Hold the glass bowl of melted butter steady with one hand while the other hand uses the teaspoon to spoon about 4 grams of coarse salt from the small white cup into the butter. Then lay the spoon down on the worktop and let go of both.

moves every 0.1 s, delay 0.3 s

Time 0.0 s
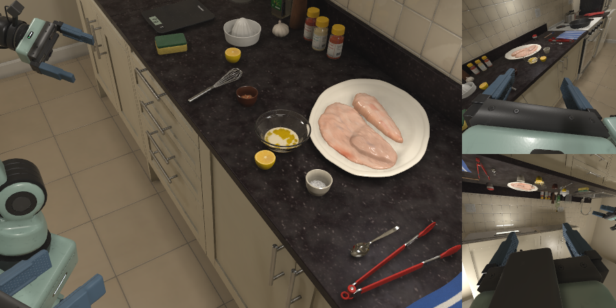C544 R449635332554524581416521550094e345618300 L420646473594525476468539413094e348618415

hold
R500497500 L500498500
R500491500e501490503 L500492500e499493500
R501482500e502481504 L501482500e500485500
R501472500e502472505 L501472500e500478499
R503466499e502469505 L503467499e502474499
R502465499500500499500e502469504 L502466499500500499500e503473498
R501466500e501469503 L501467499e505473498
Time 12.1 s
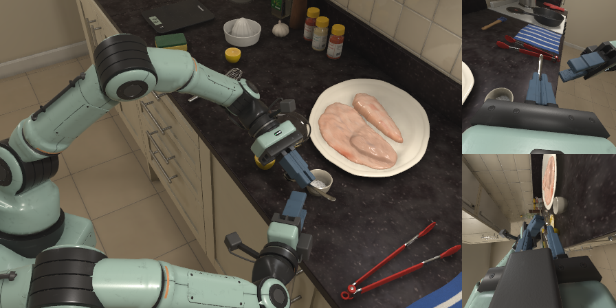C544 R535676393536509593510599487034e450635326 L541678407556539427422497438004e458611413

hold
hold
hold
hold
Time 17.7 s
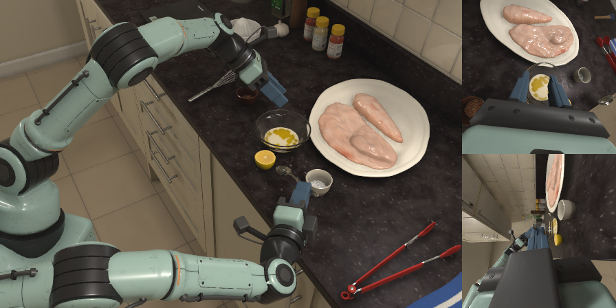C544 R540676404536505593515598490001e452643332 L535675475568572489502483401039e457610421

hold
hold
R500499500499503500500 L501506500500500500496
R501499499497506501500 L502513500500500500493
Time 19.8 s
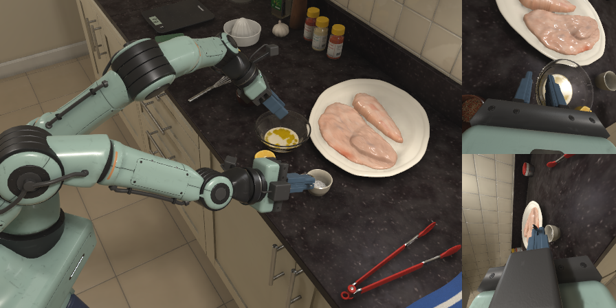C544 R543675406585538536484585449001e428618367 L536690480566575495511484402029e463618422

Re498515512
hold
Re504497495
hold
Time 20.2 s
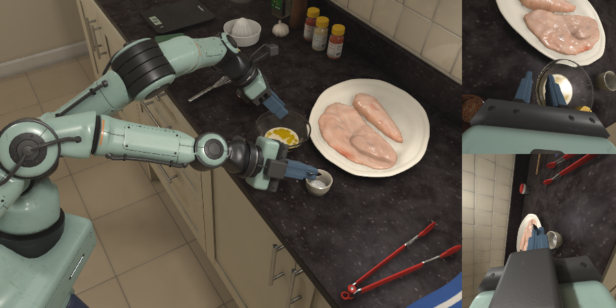C544 R544672410591540512473578444001e421628383 L536690480566575495511484402029e463618422

Re505494492
R501501501 L500500500500500500471
R501501503499503500500e508498491
R502499504498505500500e509502493
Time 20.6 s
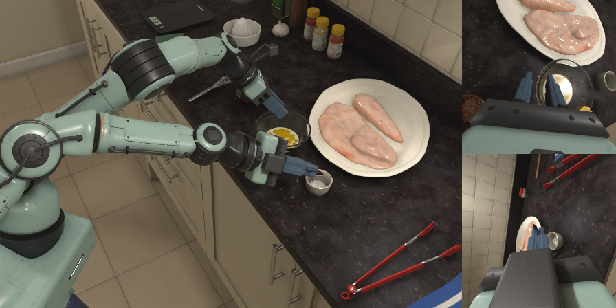C544 R544672410591540508471577444001e422629383 L536690480566575495511484402029e463618422

hold
R501499501498503500500
hold
hold
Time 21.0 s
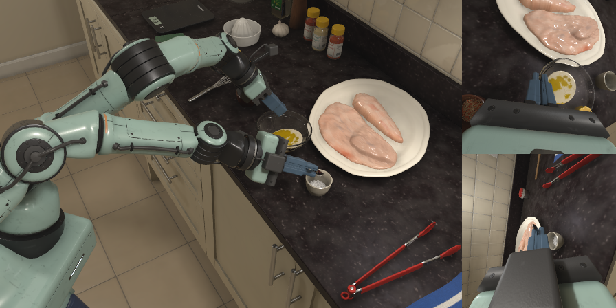C544 R545672411592540505470577444001e424628381 L536690480566575495511484402005e463618422

hold
hold
hold
hold
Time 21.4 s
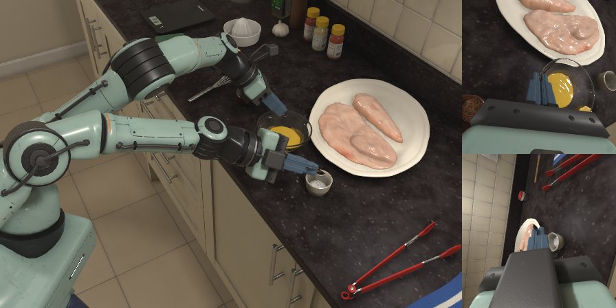C544 R545672411592540502468576443001e425629381 L536690480566575495510484402005e463618422

hold
hold
hold
hold
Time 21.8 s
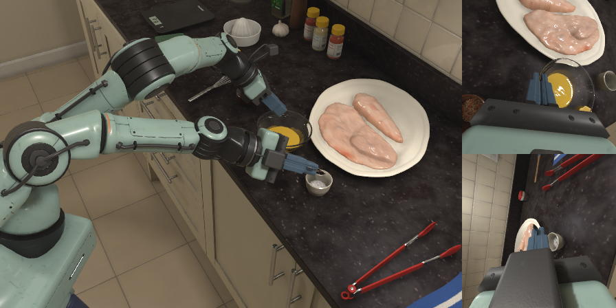C544 R545672411592540502468576443001e425629381 L536690480566575495510484402005e463618422

hold
hold
R500504501500502501500
R499510502499504502500
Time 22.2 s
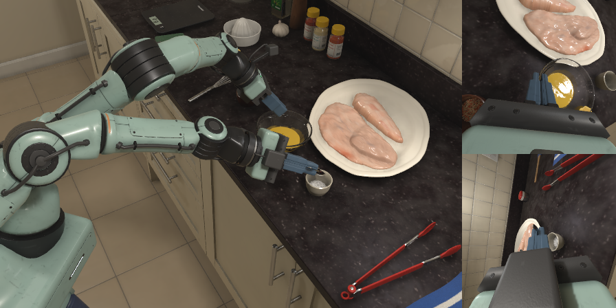C544 R545672411592540502468576443001e425629381 L536690480566575495510484402005e463618422

R498519504498508503500
R496525504497510504500
R496526504496508504500
R497523502497506504500
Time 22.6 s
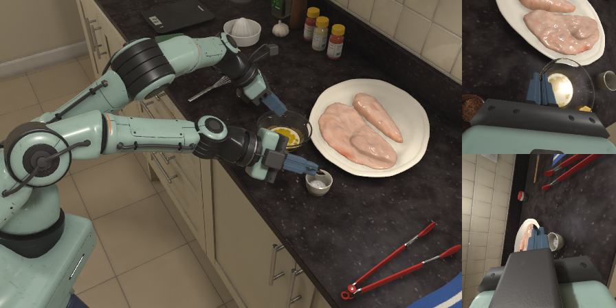C544 R545673412591541501467576443001e425629381 L536690480566575495510484402005e463618422

R499518501
R500512501499501501500
R500507501
hold
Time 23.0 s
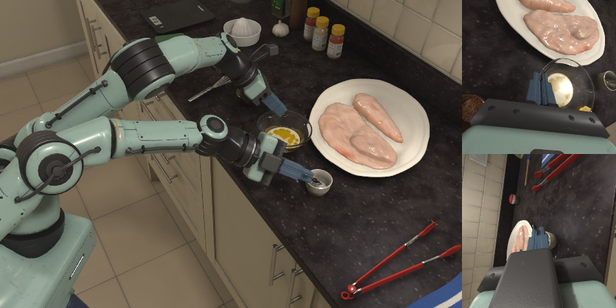C544 R544680413589544491459572444001e428636382 L536690480567574495510484402005e463618422

hold
hold
hold
hold
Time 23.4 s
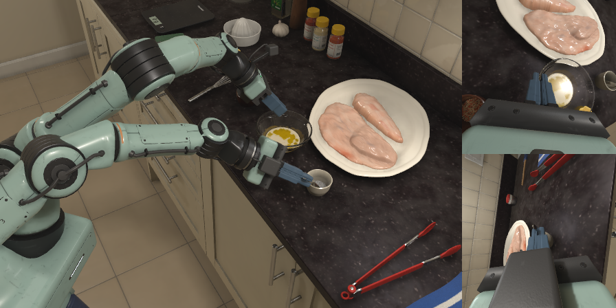C544 R544683413589545490458571444001e429638382 L536690480567575495510484402005e463618422

Re507498492
Re510497488
Re512496485
Re512497485
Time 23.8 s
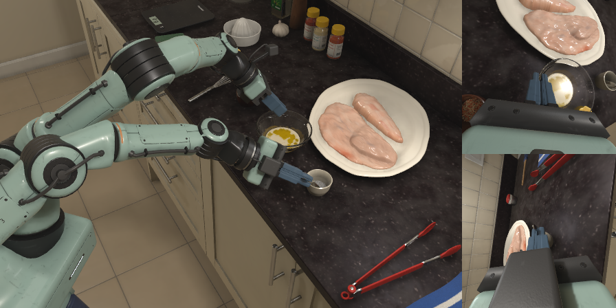C544 R544683413589545490458571444001e429638382 L536690480567574495510484402005e463618422

hold
R500500499501500500500
R499502499505500497500
R498507498510500492500
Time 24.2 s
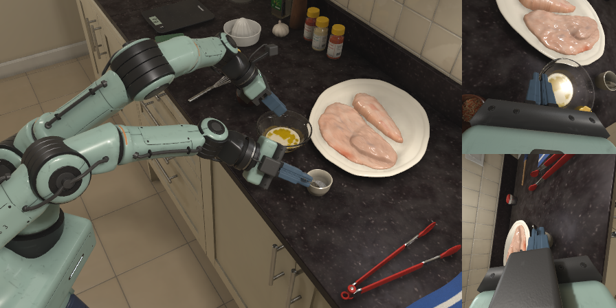C544 R544683413589544490458572444001e431637379 L536690480567574495511484402005e463618422

R498511498515500488500e483497517
R499514498518500486500e482505522
R500513499516500487500e486509519
R500509500512500491500e492509513
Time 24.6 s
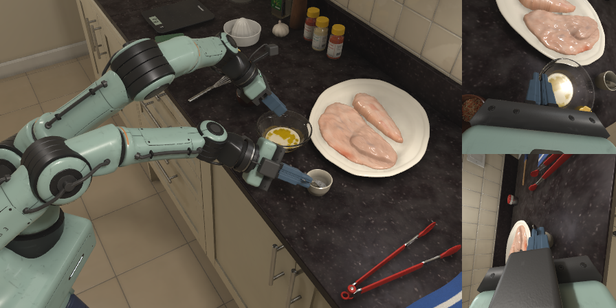C544 R543683413590542492460575447001e431636378 L536690480567575495510484402005e463618422

R500505500509500494500e495506507
R499501499508500494500e495503505
R498498497510500493500
R498496496512500490500
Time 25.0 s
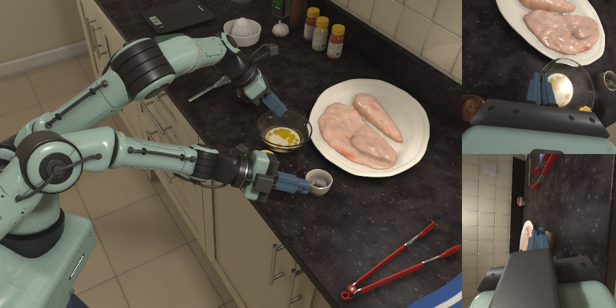C544 R543687412596529498472588461001e426637384 L536690480566575495510484402005e463618422

R497493495514500489500e499498500
R495489494515500488500e501494497
R494485495514500489500
R495485495510500492500
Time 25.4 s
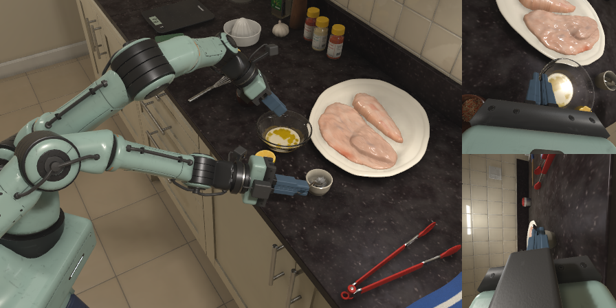C544 R543687412598522500479593470001e425638386 L536690480567574495510484402005e463618422

R496489496506500495500
hold
hold
hold
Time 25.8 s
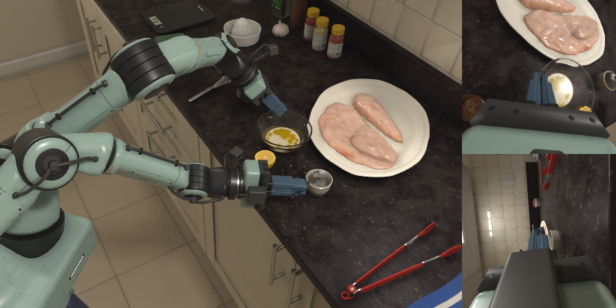C544 R541684410599510503490598484001e425636385 L536690480566575495510484402005e463618422

hold
hold
hold
hold
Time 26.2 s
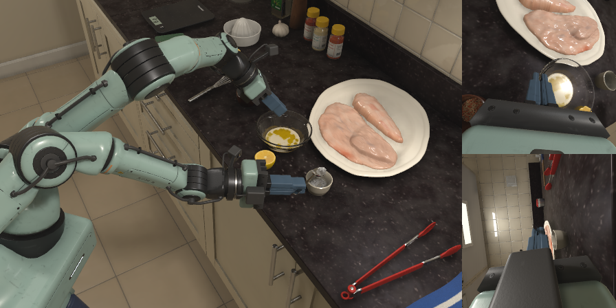C544 R541682409600508503493599486001e424635385 L536690480567574495510484402005e463618422

Re508495490
Re515492481
Re521490473
Re523492470
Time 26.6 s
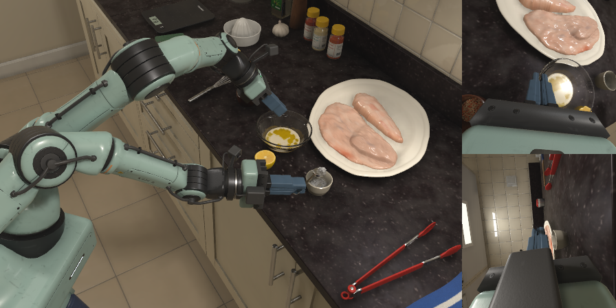C544 R541682409600508503493599486001e424635385 L536690480567574495510484402005e463618422

Re523494470
Re523497469
Re523499469
Re522502469
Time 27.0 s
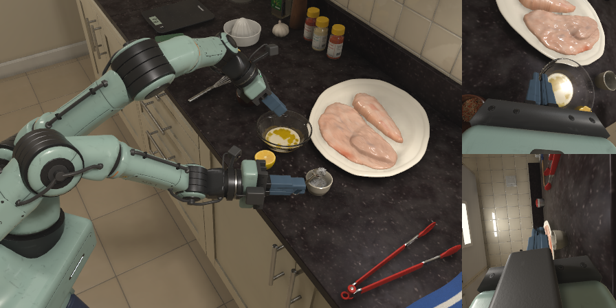C544 R541682409600508503492599486001e430633378 L536690480567574495510484402005e463618422

R500499501e522505470
Re521508470
Re520511470
R500499501501499500500e518511474
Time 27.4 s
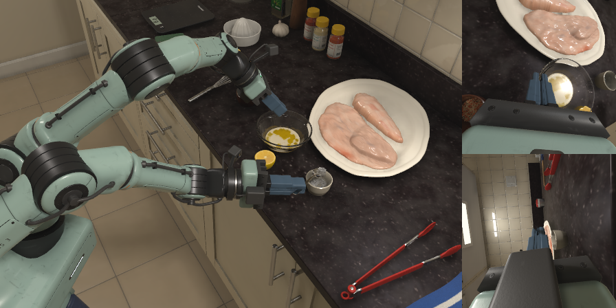C544 R541682409600508503492599486001e437632369 L536690480566575495510484402005e463618422

R498498505501498500500e511508483
R494496512500497499500e504503493
R489493522500495499500
R485491531499493499500
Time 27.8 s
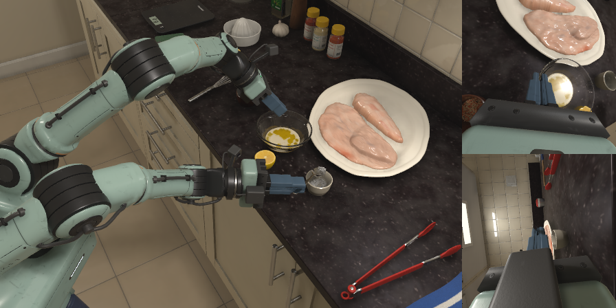C544 R541682409600508503492599486001e443635360 L536690480567574495510484402005e463618422

R482489537499492500500
R482490538497492500500
R483490538493492501500
R484490539489491502500
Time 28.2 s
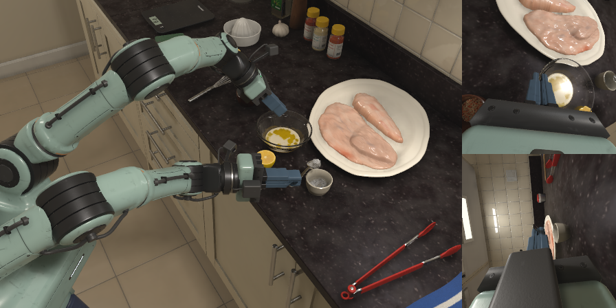C544 R538680415599507507494599486001e444635359 L536690480567575495510484402005e463618422

R485491538486491503500
R487491536484490502500
R491492531482490501500
R496492525481489500500
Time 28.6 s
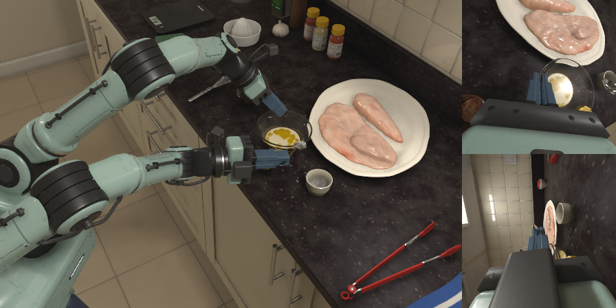C544 R533677427598509515494598479001e441634363 L536690480567574495510484402005e463618422

R499493519480488499500
R502493514479487498500
R503494512479486497500
R504494512479486497500
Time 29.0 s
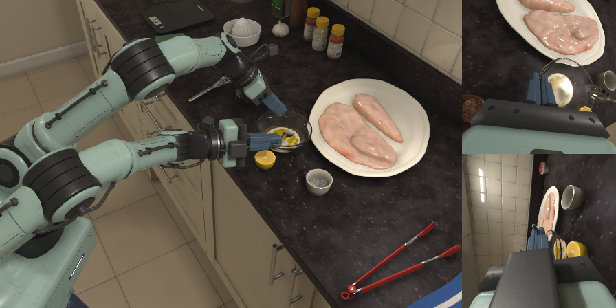C544 R529674437596515524496592461001e438632367 L536690480567574495510484402005e463618422

R504494513479486497500
R504495514479486497500
R503495514479486497500
R503496515480486497500
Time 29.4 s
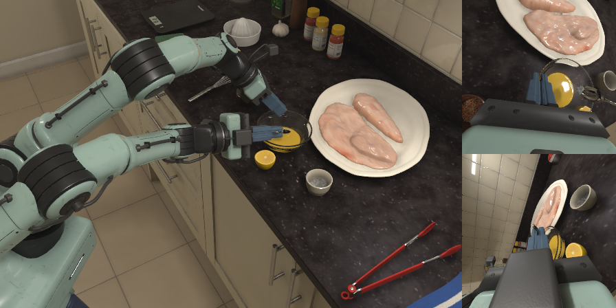C544 R530672442592519533505581441001e437630367 L536690480567574495510484402005e463618422

R502497516480487498500
R502498515481487498500
R501498513483489499500
R502496509487491500500e495503509
